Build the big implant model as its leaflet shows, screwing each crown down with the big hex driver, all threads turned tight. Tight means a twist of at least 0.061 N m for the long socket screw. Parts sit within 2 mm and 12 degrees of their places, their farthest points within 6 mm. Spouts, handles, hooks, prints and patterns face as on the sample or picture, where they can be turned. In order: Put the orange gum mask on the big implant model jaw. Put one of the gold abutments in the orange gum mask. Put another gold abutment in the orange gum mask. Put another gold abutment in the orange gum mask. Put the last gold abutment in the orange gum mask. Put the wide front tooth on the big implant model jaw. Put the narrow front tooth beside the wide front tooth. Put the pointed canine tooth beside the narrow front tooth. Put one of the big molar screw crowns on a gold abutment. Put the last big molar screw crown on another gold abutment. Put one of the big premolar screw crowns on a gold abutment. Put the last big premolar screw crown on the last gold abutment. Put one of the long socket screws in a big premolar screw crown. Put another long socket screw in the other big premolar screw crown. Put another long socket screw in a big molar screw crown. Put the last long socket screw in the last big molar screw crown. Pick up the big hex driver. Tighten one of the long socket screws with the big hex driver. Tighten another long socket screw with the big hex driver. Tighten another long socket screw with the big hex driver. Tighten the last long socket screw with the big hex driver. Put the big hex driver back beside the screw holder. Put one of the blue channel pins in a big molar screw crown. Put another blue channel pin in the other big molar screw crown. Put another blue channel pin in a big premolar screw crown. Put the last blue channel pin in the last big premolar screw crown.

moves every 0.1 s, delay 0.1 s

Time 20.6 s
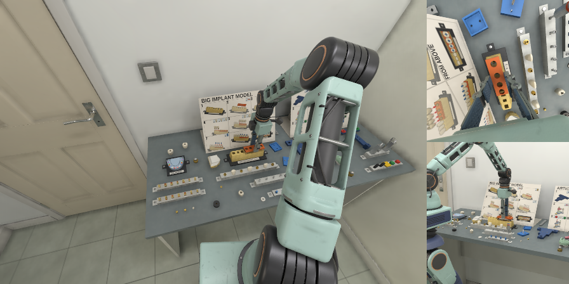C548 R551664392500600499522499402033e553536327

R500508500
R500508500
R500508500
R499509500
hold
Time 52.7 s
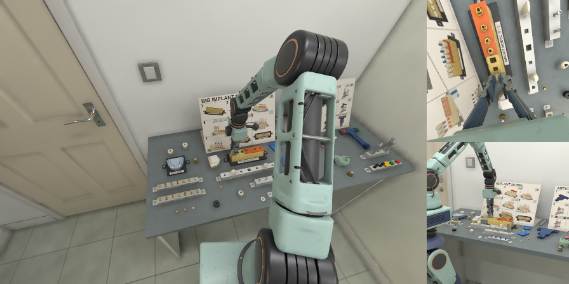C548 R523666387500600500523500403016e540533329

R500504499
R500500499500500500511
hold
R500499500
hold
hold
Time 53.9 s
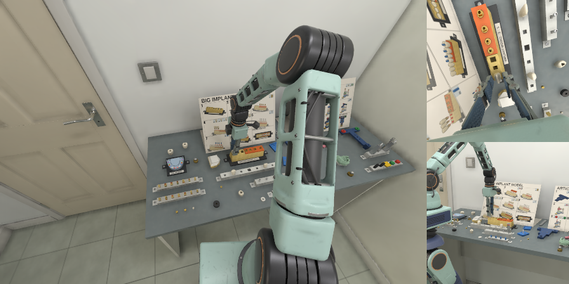C548 R524661386500600500523500403027e540529325

R508468497
R522473491
R535481485
R542496482
R544510481
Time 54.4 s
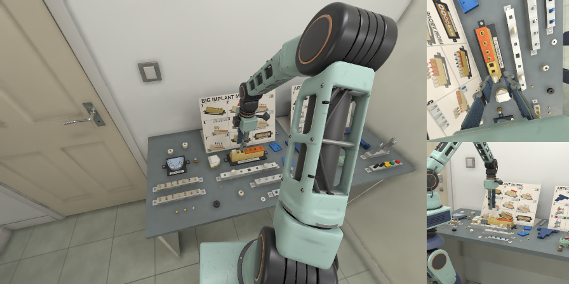C548 R535648381500600501523501403032e546521315

R544520481
R542524483
R537525484
R533525486500501500500
R524521490
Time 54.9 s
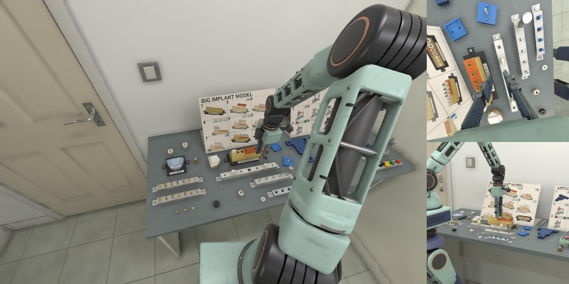C548 R557660372499600500523500403032e558524314

R515516494
R506508497
hold
hold
hold
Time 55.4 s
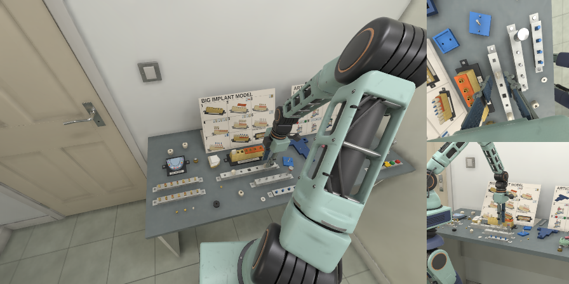C548 R562665369499600500522500403032e560526315

R500501500
R500503500
R500509500
R500513500
R500515500
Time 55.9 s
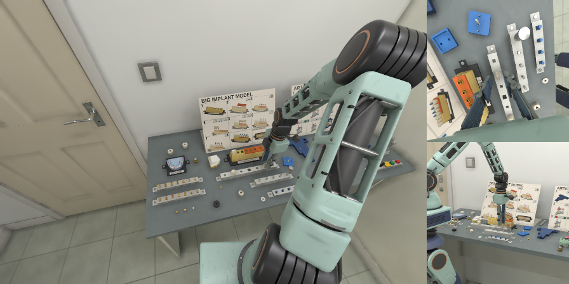C548 R562669369499600500522500402032e561528317

R500514500
R499509500
hold
R500500500
R500500499500500500468
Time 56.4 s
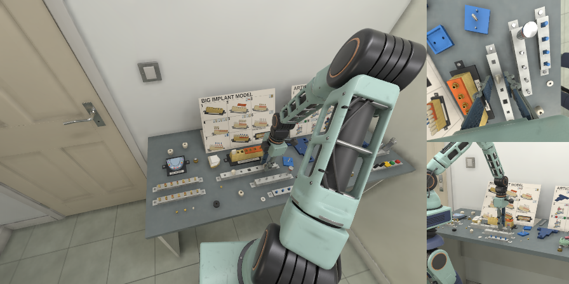C548 R562672369500600500522500403032e561530319

R500500500
hold
hold
hold
hold
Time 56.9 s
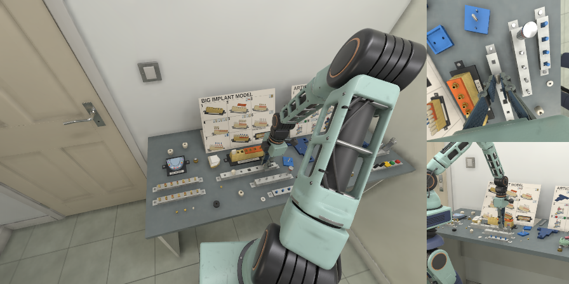C548 R562672369499600500522500403014e561531319

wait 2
R500496500
R500492500
R500486500
R499481501
R491480505
R481481510
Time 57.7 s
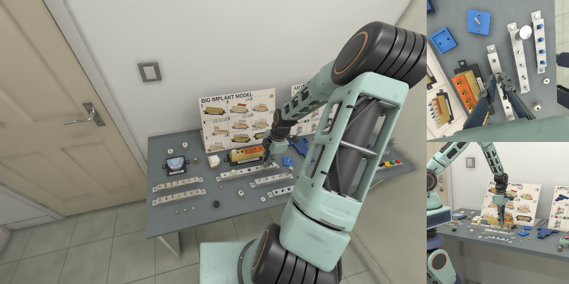C548 R562666370500600500522501403014e559526315

R470484516
R462486520
R459489522
R459491522
R461495521
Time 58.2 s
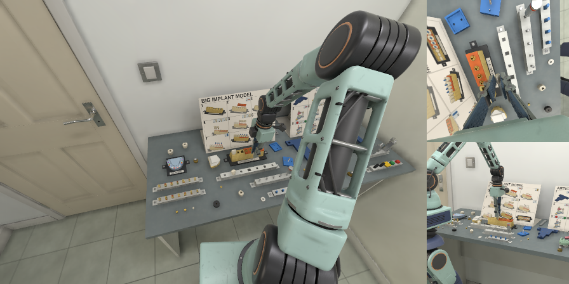C548 R543658379500600500522500403014e549525319

R465498519
R475502514
R485505508
R493504504
hold
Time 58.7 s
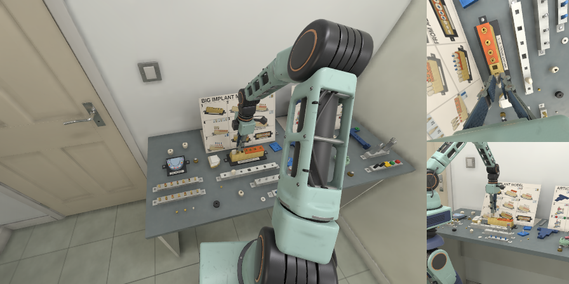C548 R529658387500600500522500403014e543529324

hold
hold
R501502500
R501504500
R501506500
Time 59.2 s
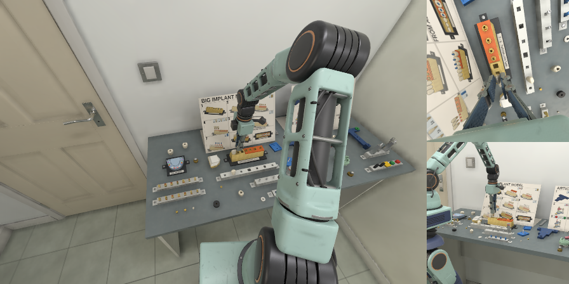C548 R529659387499600500522500403014e543529325

R501506500
R500508500
R500510500
R500511500
R500511500
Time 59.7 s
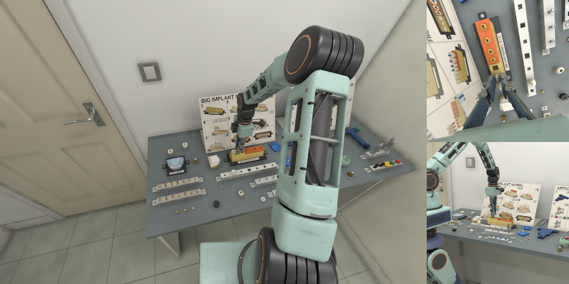C548 R530663387499600500522500403014e543532327

R500514500
R500514500
R500510499
hold
hold
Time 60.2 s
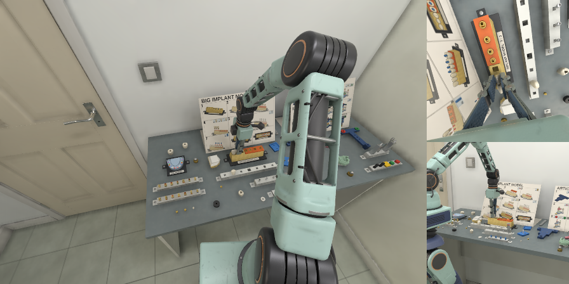C548 R529666388499600500522501403014e543533328

R501504499
R501501499500500500510
R500500499
R500499500
hold
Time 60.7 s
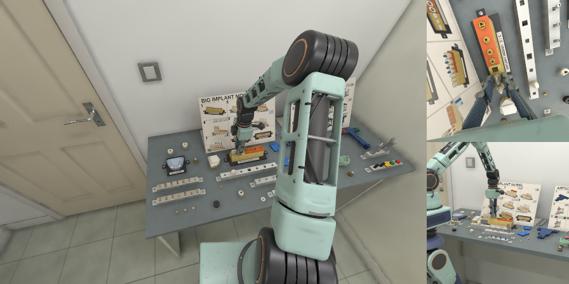C548 R530666387499600500522501403024e543533328

hold
R500500500
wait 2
R500496500
R500492500
R500486500
R500482498500500500507
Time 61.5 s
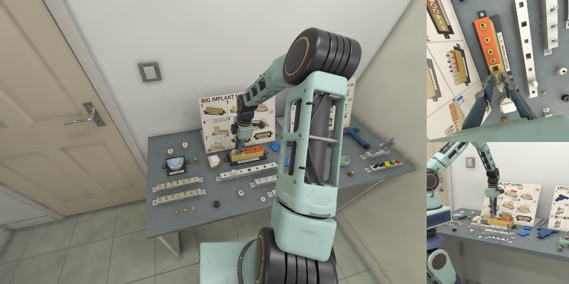C548 R530662387499600501522501403024e543531326

R497481489
R493484478
R490495465
R488506456
R488514456499500500500
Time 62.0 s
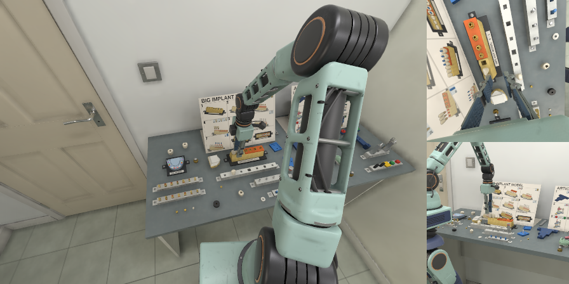C548 R525658373500600501522501403031e541522317

R489517461
R491517472
R495513483
R498507492
hold
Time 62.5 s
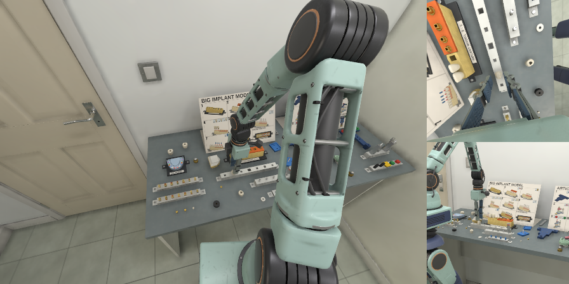C548 R522665360500600500522500403031e537520316

hold
hold
R500502501
R500504501
R500509500
R499513500
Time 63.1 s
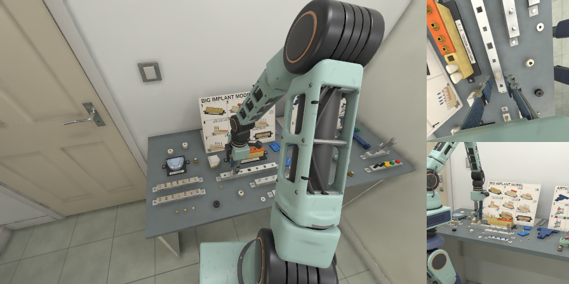C548 R522667360500600500522500403031e537522318

R499516500
R500515500
R501509500
hold
hold
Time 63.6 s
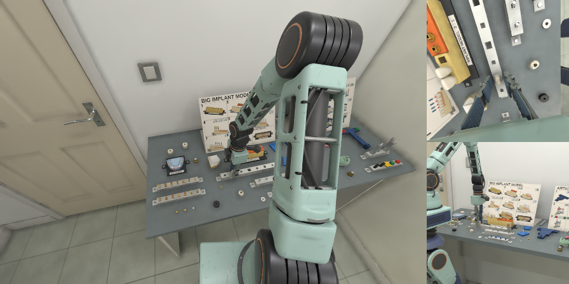C548 R522672360500600500522500403031e536525322

R499500500500500500468
hold
hold
hold
hold
hold
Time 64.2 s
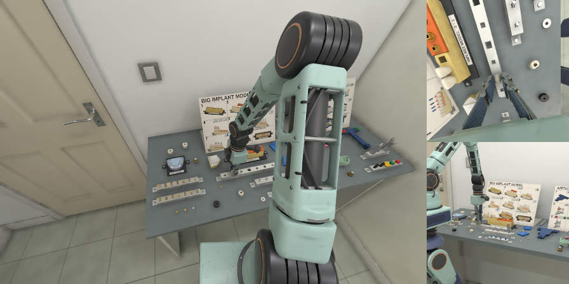C548 R521673360500600500522500403019e536525322

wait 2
R500496500
R500491500
R500486500
R502482499
R509479496
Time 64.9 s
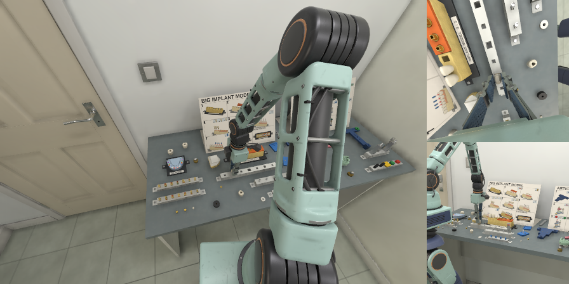C548 R521668360500600500522500403019e537522318

R516479496
R521482511e511494490
R523485529
R520489542
R516494545
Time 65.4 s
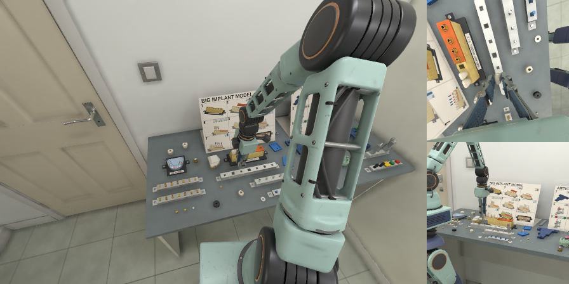C548 R531658367499600500522500403019e544520315

R511499544
R507502541
R502504531
R499504520
R499503509
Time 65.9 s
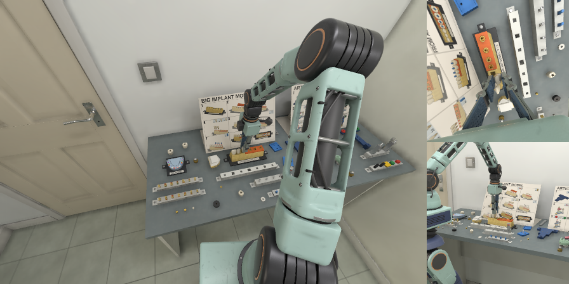C548 R535658387499600499522499403019e546530324

R500501503
hold
hold
R499501500
R499503499
R500505499
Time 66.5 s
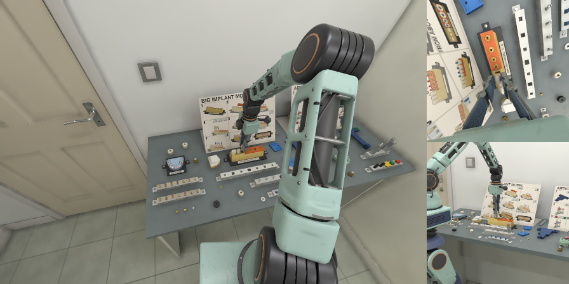C548 R535659389499600500522500403019e546530325

R500506500
R500508500
R500510500
R500511500
R500511500
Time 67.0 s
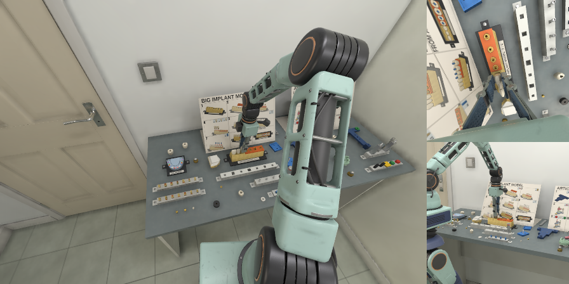C548 R535663389499600500522500403019e546532327

R500513500
R500514499
R500510499500500500500
hold
hold
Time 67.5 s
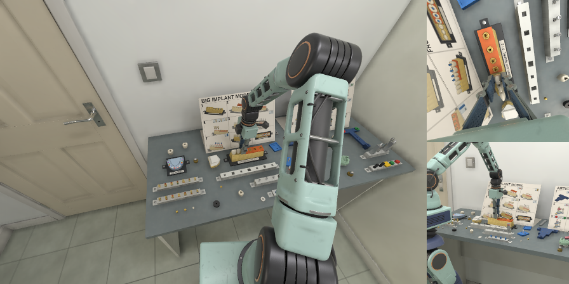C548 R535666389500600500523500403019e546534329

R500504499
R500500499500500500510
hold
hold
hold
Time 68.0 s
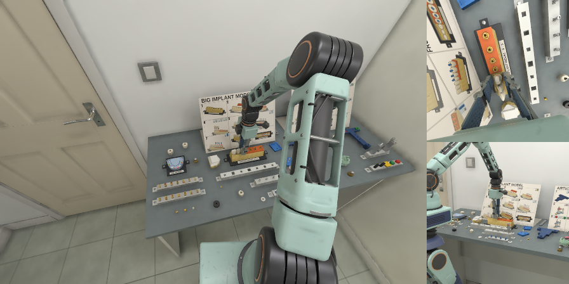C548 R535666388500600500523500403029e546534328

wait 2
R500496501
R500491501
R500485500
R499481498500500500509
R492477493
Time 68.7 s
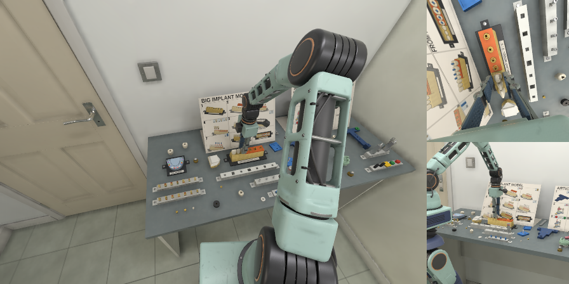C548 R535661388500600500522500403029e546530325

R482478488500500499500
R467484492500500497500
R454493498500500496500
R448500504500501497500
R448504506501501497500
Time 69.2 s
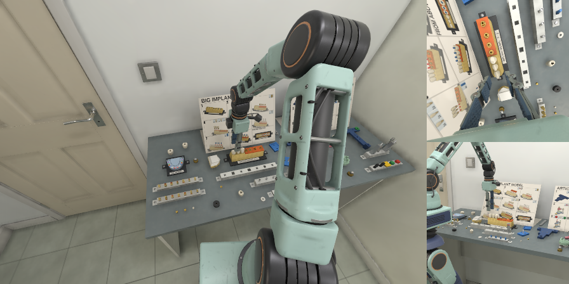C548 R519653385504600501522500403038e533526322

R450507509501500497500
R449509511501500497500
R449511512501501497500
R450511513501501497500
R451512515501500497500
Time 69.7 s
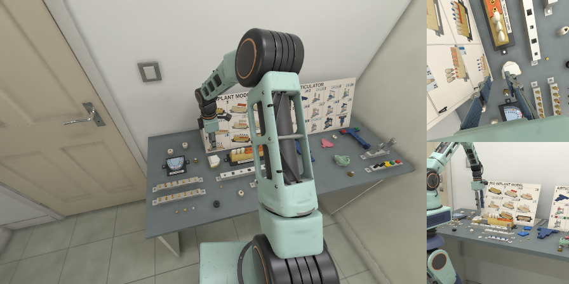C548 R491657391510600502521500402038e515535330

R453514516501500497500
R452516517501500498500
R454516519501500498500
R459516521501500498500
R464517522502500498500
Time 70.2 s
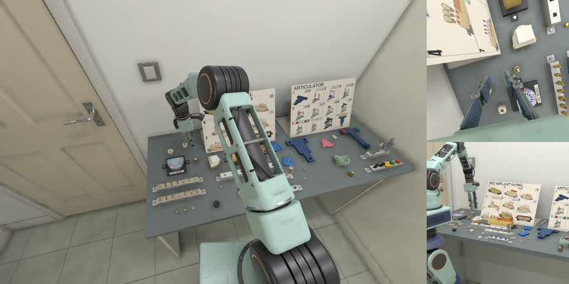C548 R465665401515599502520499402038e497556336

R475515519
R486510515
R495504509
R498501504
hold
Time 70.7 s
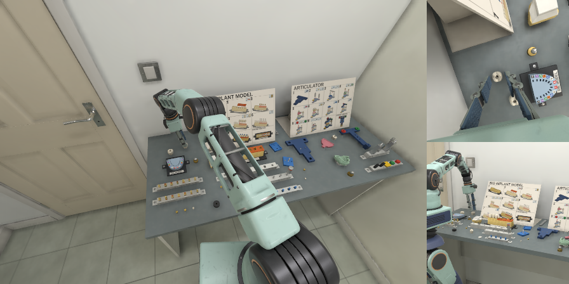C548 R456671408517599503520500402038e490570338

hold
hold
hold
hold
R500500501
hold
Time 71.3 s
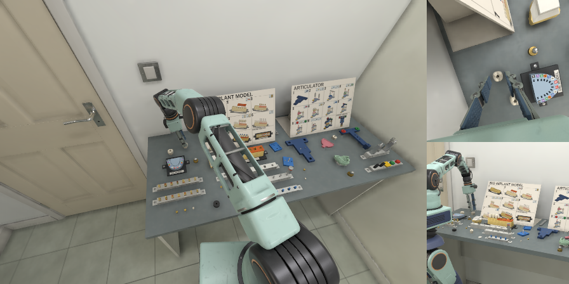C548 R456670409517599504521500402038e491570338

hold
hold
R500503500500501500500
R500507501500502500500
R500511500
R500512500
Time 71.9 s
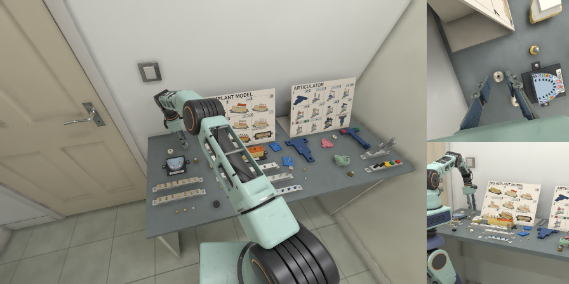C548 R456673409517599503519500402038e490573339

R500513500
R500512500
R500508500
hold
R500500500
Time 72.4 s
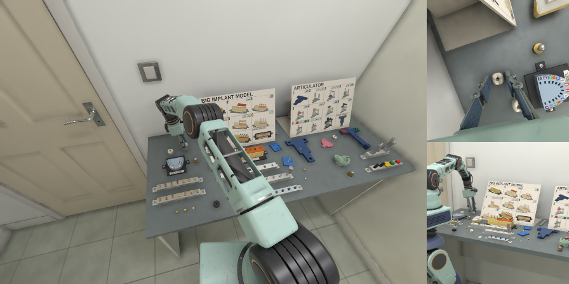C548 R456678409517599503519500402038e490576339

R500500499500500500461
hold
hold
hold
hold
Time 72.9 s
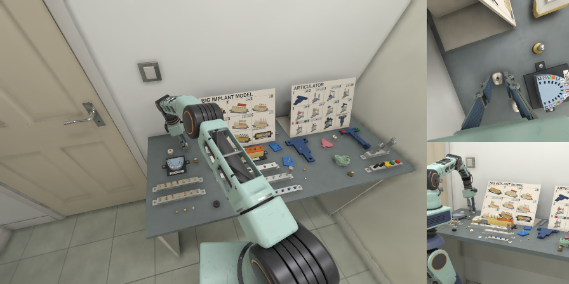C548 R456678409517599503519500402028e490576339

hold
R500497500
R500493501
R500489501
R501485499
R507480492
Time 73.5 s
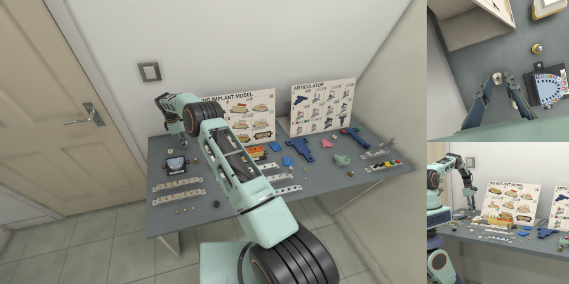C548 R456674409517599503519500402028e490572339

R514475486
R528474482
R539476481499499500500
R547479482
R550484483
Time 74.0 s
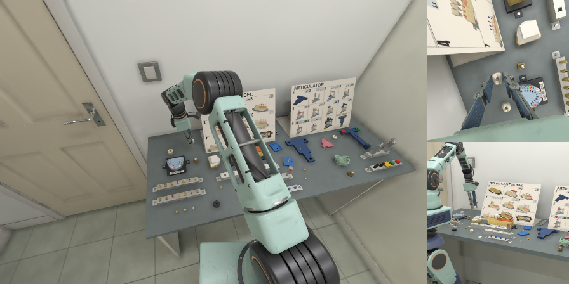C548 R472661400516599504520501402028e502547334

R551488485499499499500
R553490487499498499500
R553492489
R553494490499499500500
R554495490
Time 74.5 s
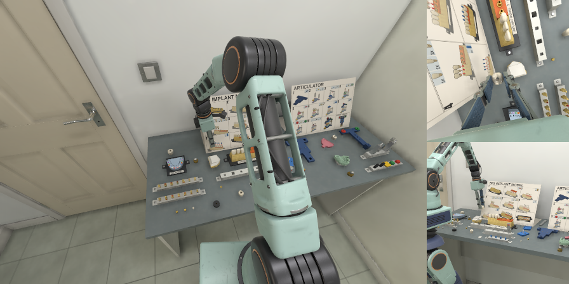C548 R501656393516599504522501402028e518532328

R555496491500499499500
R554497493500499499500
R554498494499499500500
R555499496499498500500
R554501498
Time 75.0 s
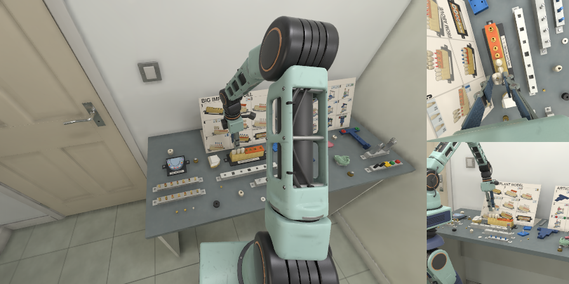C548 R530654389516599504525500403028e533526323

R552502501500499499500
R548503505
R534504509
R518504512500499500500
R506502509
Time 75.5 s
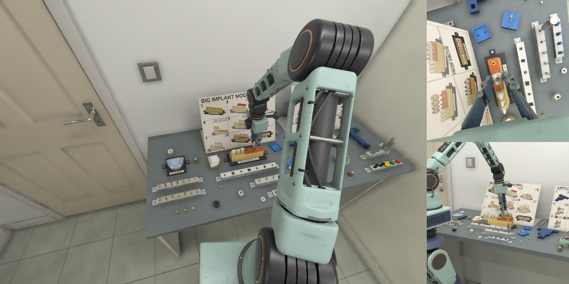C548 R551656392516599504526500403028e544529324

hold
R500500500
hold
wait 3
R499500499
hold
